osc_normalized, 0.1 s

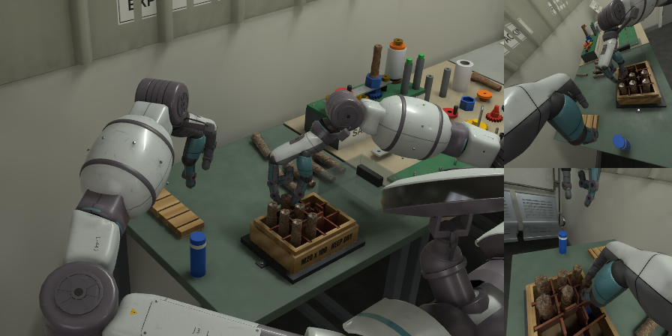R 708 -122 117, -21 24 -95, 70 71 3, 8, tips 21 37 153, 24 76 156, 9 56 79. L 758 96 253, 0 0 -100, -49 87 0, 34, tips 21 -20 153, 21 -95 155, 9 -54 93. Base. Camera -321 857 1126, 64 -54 -55, -63 -78 3

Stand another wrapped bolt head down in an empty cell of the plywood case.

[0.000, 0.000, 0.000, 0.000, 0.000, 0.000, 0.85, 0.000, 0.000, 0.000, 0.000, 0.000, 0.000, 0.000, 0.000, 0.000, 0.000, 0.000, 0.000, 0.000, 0.000, 0.000, 0.43, 0.000, 0.000, 0.000, 0.000, 0.000, 0.000, 0.000, 0.000, 0.000, 0.000, 0.000, 0.000]
